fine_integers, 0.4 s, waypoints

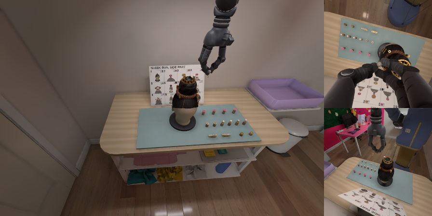R 765 -96 387, 0 0 -100, -43 90 0, 0, tips 0 -11 176, 15 16 178, -15 2 175. Base. Camera 139 12 658, 73 15 -66, 20 -98 0
76498,-9558,38715,-6938,30630,43,0,0,-1063,17558,1517,1580,17847,-1517,213,17459,0,0,0

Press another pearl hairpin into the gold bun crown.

76982,-2666,41661,-6940,30637,66,0,0,77,17038,1517,-100,17103,-1517,-110,17359,-5,18,0
